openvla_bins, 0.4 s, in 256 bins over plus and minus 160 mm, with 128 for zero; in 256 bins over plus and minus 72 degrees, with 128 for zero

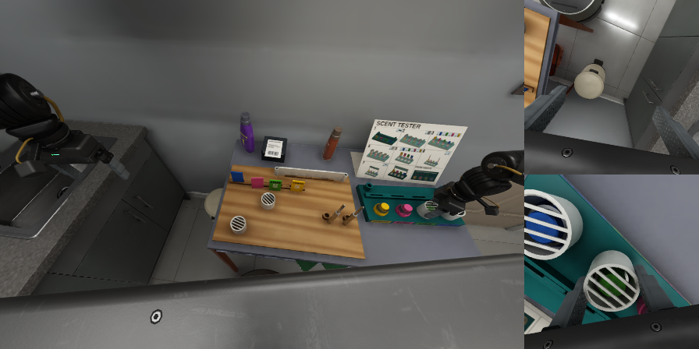R 668 138 693, 0 57 82, -59 66 -46, 57. L -421 1 456, 0 57 82, -100 2 -2, 110. Base. Camera 711, 0 -58 -82

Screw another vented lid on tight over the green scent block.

128 129 129 127 178 200 109 128 128 128 128 128 128 255 128 128 128
